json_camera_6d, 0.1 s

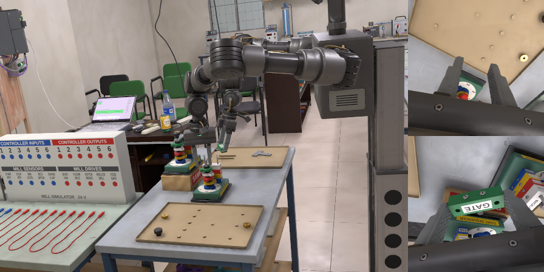R 86 37 1959, -19 96 21, 20 25 -95, 75. L -2 93 1570, 12 95 27, -99 11 4, 36. Base. Camera 746, -12 -95 -27
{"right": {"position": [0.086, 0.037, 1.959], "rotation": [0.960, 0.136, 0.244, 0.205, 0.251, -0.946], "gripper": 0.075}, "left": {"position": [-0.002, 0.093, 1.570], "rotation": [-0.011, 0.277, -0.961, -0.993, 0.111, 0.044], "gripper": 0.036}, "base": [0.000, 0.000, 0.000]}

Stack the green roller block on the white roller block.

{"right": {"position": [0.070, 0.031, 1.932], "rotation": [0.870, 0.078, 0.486, 0.465, 0.195, -0.864], "gripper": 0.058}, "left": {"position": [-0.002, 0.093, 1.570], "rotation": [-0.011, 0.278, -0.961, -0.993, 0.112, 0.044], "gripper": 0.036}, "base": [0.000, 0.000, 0.000]}
